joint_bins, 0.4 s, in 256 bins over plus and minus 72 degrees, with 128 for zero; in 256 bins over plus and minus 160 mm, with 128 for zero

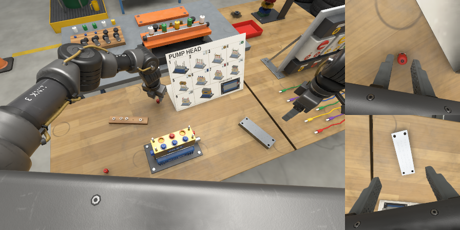R joints 109 59 -123 115 -70 1 100, 441 -417 252, 1 0 -100, -69 72 -1, 76. L joints 73 5 -110 52 -55 -4 -63, 621 109 47, 13 -5 -99, -38 -93 0, 31. Torso joints 873. Base. Head 3 60. Camera 117 3 751, 50 2 -87, 5 -100 0

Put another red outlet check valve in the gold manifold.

128 128 128 128 128 128 128 176 125 126 127 122 131 129 125 71 128 128 128 128 128 128
